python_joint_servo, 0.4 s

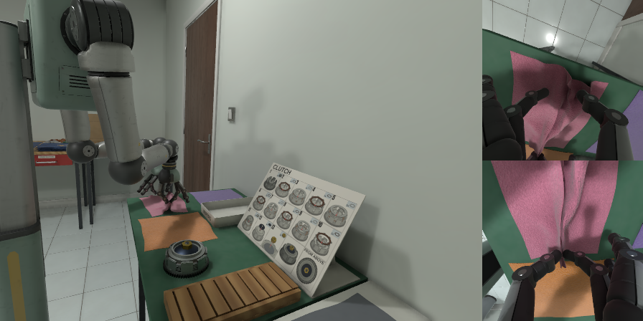R joints 8 -6 -46 86 6 -96 55, 394 80 54, 0 -1 -100, 97 -26 1, 0, tips 0 -10 144, 23 77 145, 0 7 145, -23 77 145. L joints -1 -6 17 97 -48 -96 -149, 438 254 42, 1 -1 -100, 100 1 1, 44, tips 0 32 145, 23 -102 130, 0 -29 146, -23 -103 129. Torso joints 905. Base. Camera -93 -880 458, 68 71 -19, 73 -68 7
right.servo_j([0.133, -0.111, -0.808, 1.498, 0.113, -1.669, 0.963])
right.gripper.move(0.000)
right.move_thumb(0.000, -0.010, 0.144)
right.move_index(0.023, 0.077, 0.145)
right.move_middle(0.000, 0.007, 0.145)
right.move_ring(-0.023, 0.077, 0.145)
left.servo_j([-0.012, -0.098, 0.301, 1.697, -0.844, -1.677, -2.600])
left.gripper.move(0.044)
left.move_thumb(0.000, 0.032, 0.145)
left.move_index(0.023, -0.102, 0.130)
left.move_middle(0.000, -0.029, 0.146)
left.move_ring(-0.023, -0.103, 0.129)
torso.move(0.905)
base.move(0.000, 0.000, 0.000)

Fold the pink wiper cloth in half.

right.move_thumb(0.000, -0.005, 0.142)
right.move_index(0.023, 0.078, 0.145)
right.move_middle(0.000, 0.000, 0.142)
left.servo_j([-0.015, -0.054, 0.264, 1.646, -0.834, -1.613, -2.569])
left.gripper.move(0.043)
left.move_thumb(0.000, 0.031, 0.145)
left.move_index(0.023, -0.103, 0.130)
left.move_middle(0.000, -0.030, 0.146)
left.move_ring(-0.023, -0.102, 0.130)
